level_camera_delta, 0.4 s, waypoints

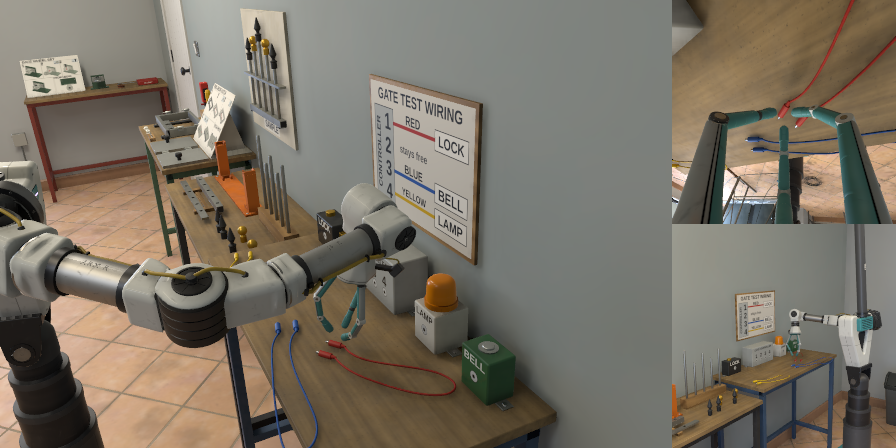R -36 670 1012, -23 96 15, -53 1 -85, 26, tips 0 -19 199, 17 10 199, -16 9 199. Base. Camera 720, -3 39 92, 100 7 0

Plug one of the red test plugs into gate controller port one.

R504510497500497500501t500500500i500500500m500500500 B500500500
